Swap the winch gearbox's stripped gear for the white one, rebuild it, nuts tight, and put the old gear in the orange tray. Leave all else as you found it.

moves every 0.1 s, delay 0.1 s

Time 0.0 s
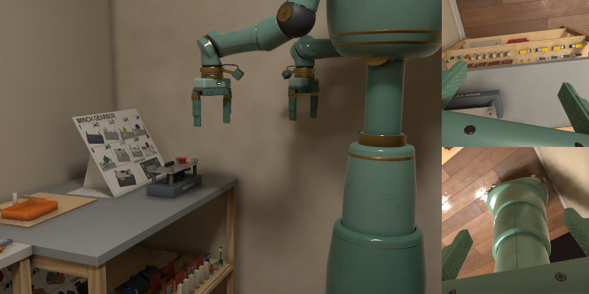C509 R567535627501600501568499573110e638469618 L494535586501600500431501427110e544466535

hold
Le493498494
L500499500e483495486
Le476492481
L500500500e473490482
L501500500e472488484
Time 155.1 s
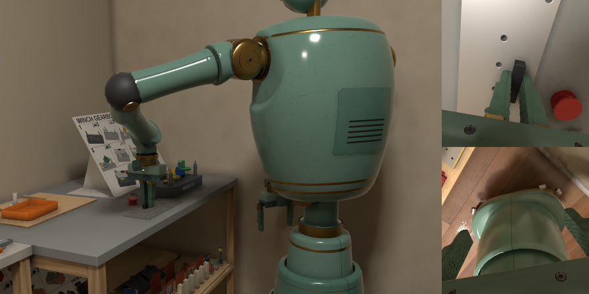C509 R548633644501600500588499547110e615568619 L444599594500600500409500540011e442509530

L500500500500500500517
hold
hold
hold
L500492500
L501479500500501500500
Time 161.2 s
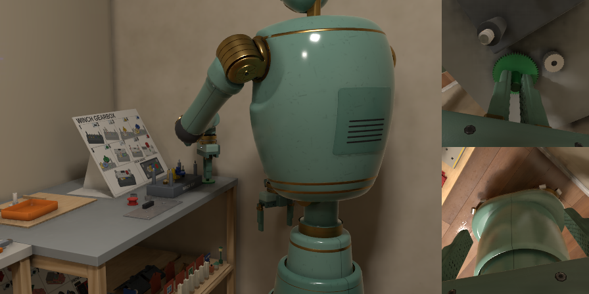C509 R548633644501600500588499547110e615568619 L488596678500600500464500593012e476540607

hold
hold
L499501500500500500516
hold
hold
hold
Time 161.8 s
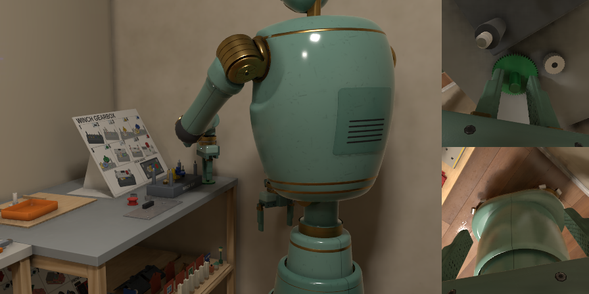C509 R548633644501600500588499547110e615568619 L487596679500600500464500593028e476541607

L500492499
L500478499
L500463500
L500452500
L497449496
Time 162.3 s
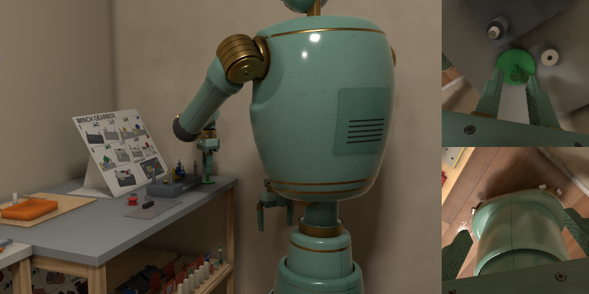C509 R548633644501600500588499547110e615568619 L487585679500600500464500593028e472537608

L491452491
L481468482
L470491472e474499474
L463507465e476508464
L460512462e478509460
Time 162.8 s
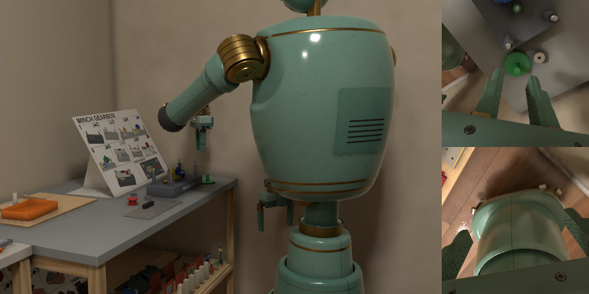C509 R548633644501600500588499547110e615568619 L480569671500600501464499593028e462532602

L464511466e482506462
L470510472e488505469
L480508481
L492504491
hold
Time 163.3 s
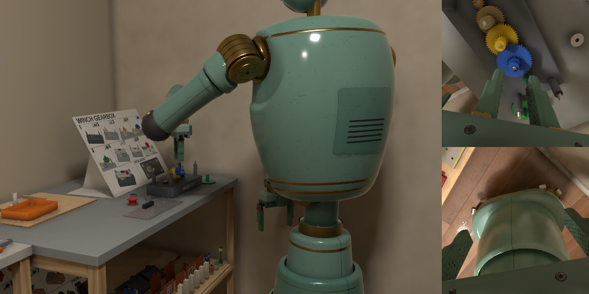C509 R548633643501600500588499547110e615567619 L463575655500600500464500593028e454536584

hold
hold
L500507500
L500514500
L500515500
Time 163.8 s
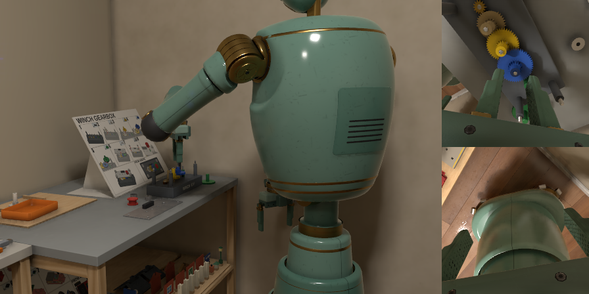C509 R548633644501600500588499547110e615567619 L462576655500600500464500593028e454536584

L500512500
L500509500
L501505500
hold
L500500500
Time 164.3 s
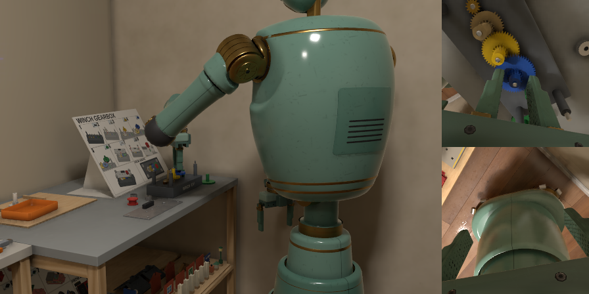C509 R548633644501600500588499547110e615567619 L462582655500600500463500593028e456539583

L500500500500500500472
hold
hold
hold
L500498500
L500493500
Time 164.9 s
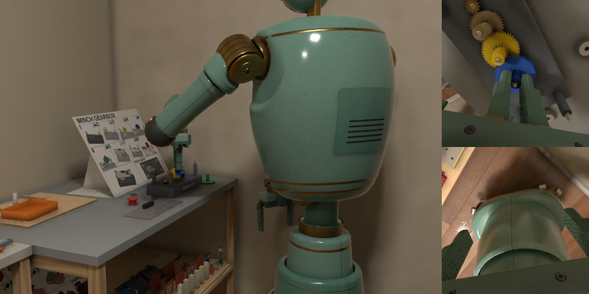C509 R548633644501600500588499547110e615567619 L462582655500600500464500593012e456539583

L500486500
L500475500
L500465500
L498456500
L493454500e483470507
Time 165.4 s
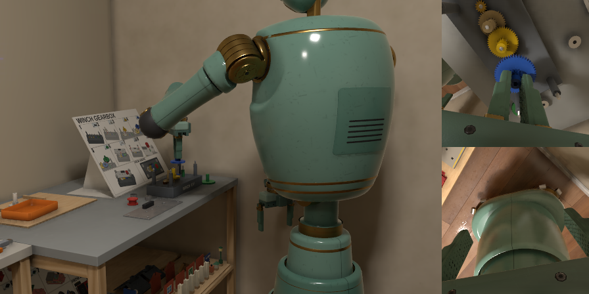C509 R548633644501600500588499547110e615567619 L462570655500600500464500593012e452534585

L476470501e490482503
L458493503
L450509505
L453518504
L468533502
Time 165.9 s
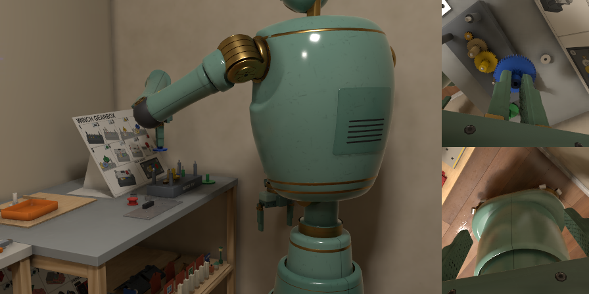C509 R548633644501600500588499547110e615568619 L442564657502600499464501593012e449527587

L484545501501500502500
L494552500
L498552500
L500544500
L500535499
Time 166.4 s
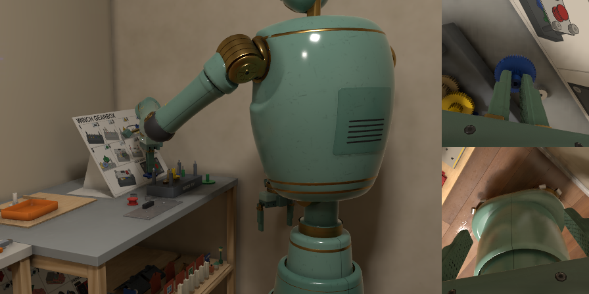C509 R548633644501600500588499547110e615568619 L437587657501600499464501593012e456536587

L501524499
L500514500
L501507500
hold
hold
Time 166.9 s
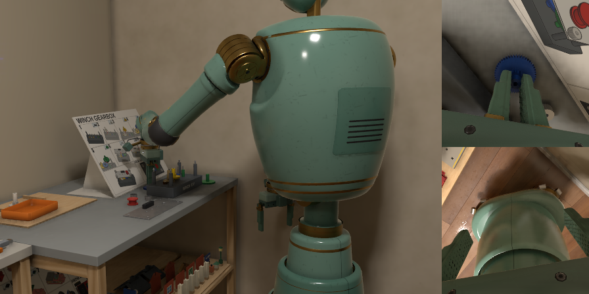C509 R548633644501600500588499547110e615568619 L438596657500600500464500593012e458540587

hold
L500500500500500500516
hold
hold
hold
L500498499
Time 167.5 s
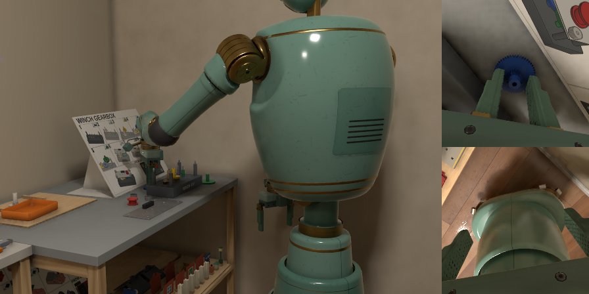C509 R548633644501600500588499547110e615568619 L438597657500600500464500593028e458540587

L500488499
L500475500
L500463500
L501456500e492489502
L501453500
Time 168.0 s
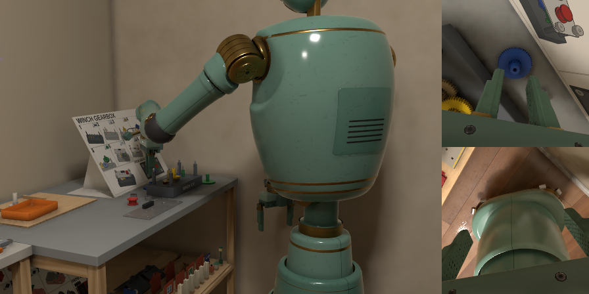C509 R548633644501600500588499547110e615568619 L437585657500600500464500593028e456537586

L503455498
L514469493
L528486487
L537502483
L539512482
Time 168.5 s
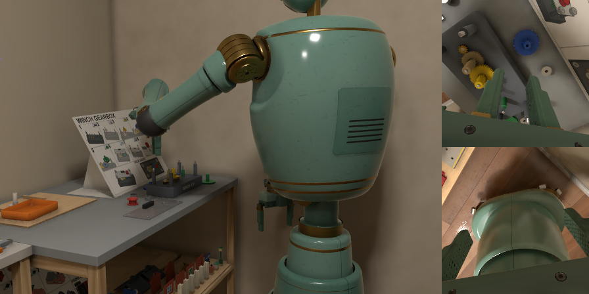C509 R548633644501600500588499547110e615567619 L448569652499600501464499593028e451533581

L533515485
L526513488e505511491
L514508493
L505503498
L501500500
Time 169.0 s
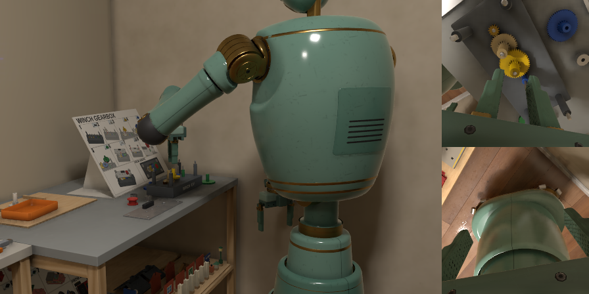C509 R548633644501600500588499547110e615568619 L459575647500600500464499593028e452537577

hold
L500501500
L500508500
L500515500
L501517499
L501516499
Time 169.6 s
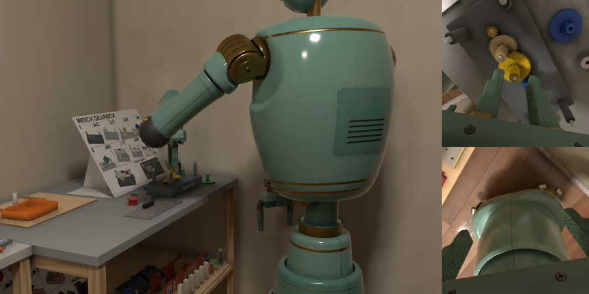C509 R548633644501600500588499547110e615568619 L459579647500600500464500593028e454539576

L500511500
L500506500
hold
hold
hold
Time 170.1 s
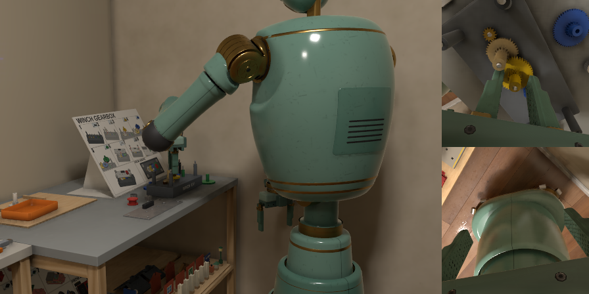C509 R548633644501600500588499547110e615568619 L459584647500600500464500593028e456542576

L500499500500500500472
hold
hold
hold
L500497500
L500491500
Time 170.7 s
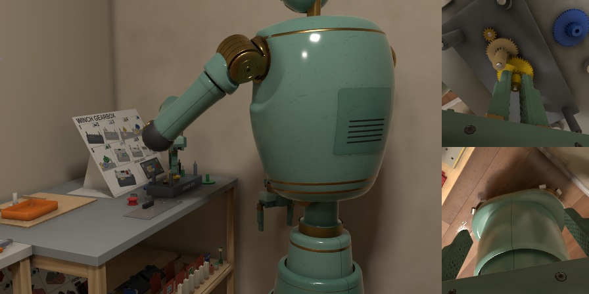C509 R548633644501600500588499547110e615568619 L459583647500600500464500593012e456541576

L500483500
L500474500
L501464500e486480506
L501455500e482472508
L493457498e481470505
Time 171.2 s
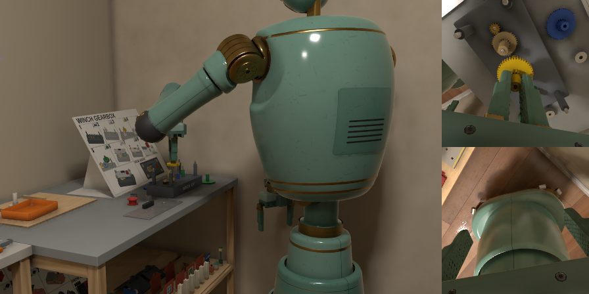C509 R548633644501600500588499547110e615568619 L459570647500600501464499593012e451535577

L479467496e484473499
L466483494e487480492
L457500492
L454513492
L455520492
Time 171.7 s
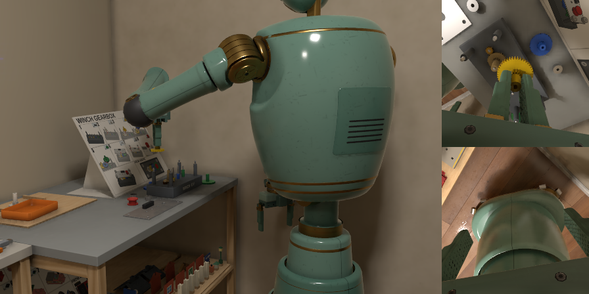C509 R548633644501600500588499547110e615567619 L443560644501600500464500593012e443524575

L466529494
L483540497
L495548499
L499550499
L500545500
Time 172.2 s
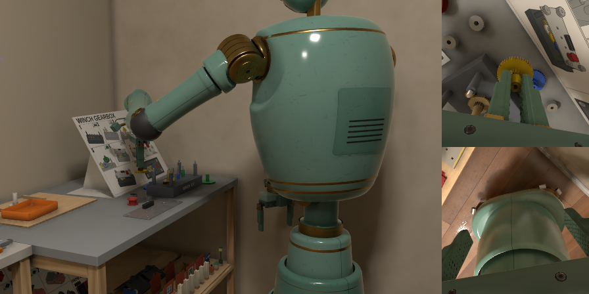C509 R548633644501600500588499547110e615568619 L431580642501600500464501593012e448533573

L501536500e514517501
L501525500
L501516500
L501509500
hold
